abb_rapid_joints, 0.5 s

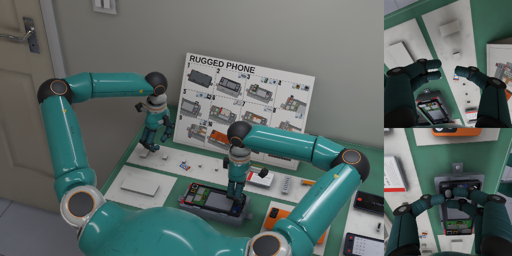R joints 123 55 -77 115 101 -88 -93, 432 -63 49, 0 0 -100, -100 1 0, 7, tips 0 -15 129, 12 16 131, -12 3 129. L joints 147 71 -116 98 -64 75 26, 536 228 77, 0 1 -100, 94 -34 -1, 23, tips 0 20 130, 12 -19 131, -12 -20 131. Torso joints 351. Base. Camera -754 -376 1331, 72 27 -64, 34 -94 -2
T_ROB_R: MoveAbsJ [122.5,55.3,-77.1,115.3,100.6,-87.7,-92.7], vmax, fine, tool0;
T_ROB_R: g_MoveTo 7.0;
T_ROB_R: Set_thumb [0.0,-14.8,129.4];
T_ROB_R: Set_index [11.5,15.7,131.1];
T_ROB_R: Set_middle [-11.5,2.8,129.3];
T_ROB_L: MoveAbsJ [146.8,71.3,-116.4,98.2,-64.0,74.6,26.1], vmax, fine, tool0;
T_ROB_L: g_MoveTo 22.7;
T_ROB_L: Set_thumb [0.0,20.5,129.7];
T_ROB_L: Set_index [11.5,-19.1,131.0];
T_ROB_L: Set_middle [-11.5,-19.5,130.6];
Set_torso [351.1];
Set_base [0.0,0.0,0.0];

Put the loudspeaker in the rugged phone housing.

T_ROB_R: MoveAbsJ [121.7,55.2,-77.5,114.7,100.3,-87.1,-89.5], vmax, fine, tool0;
T_ROB_R: g_MoveTo 0.0;
T_ROB_R: Set_thumb [0.0,-12.4,127.9];
T_ROB_R: Set_index [11.5,11.4,129.3];
T_ROB_R: Set_middle [-11.5,2.7,129.4];
T_ROB_L: g_MoveTo 22.9;
T_ROB_L: Set_thumb [0.0,20.1,129.7];
T_ROB_L: Set_index [11.5,-19.2,130.9];
T_ROB_L: Set_middle [-11.5,-19.1,130.5];
Set_base [-0.1,0.1,0.0];
